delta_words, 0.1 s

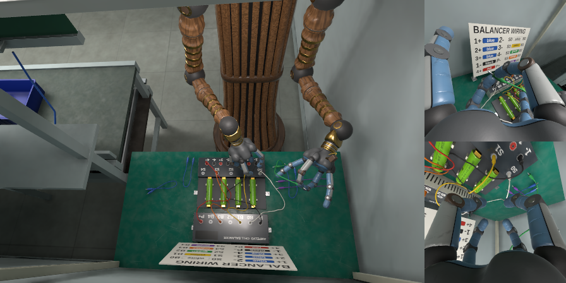R 63 1241 393, 33 87 -37, 94 -35 3, 60, tips 0 -40 179, 40 0 179, 0 40 179, -39 0 178. L 244 1051 235, -61 23 -76, -52 -84 16, 4, tips 0 12 162, 116 0 177, 1 -13 162, -116 0 177. Base. Camera 1466, -9 92 39, 99 10 0

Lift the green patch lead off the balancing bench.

R right 0 open 1t500500500i499500500m500499500r500500500 L up 24 near 5 tipaway 1 ccw 2 tipleft 9 close 4t500488491i501500499m499518486r499500499 B500500500
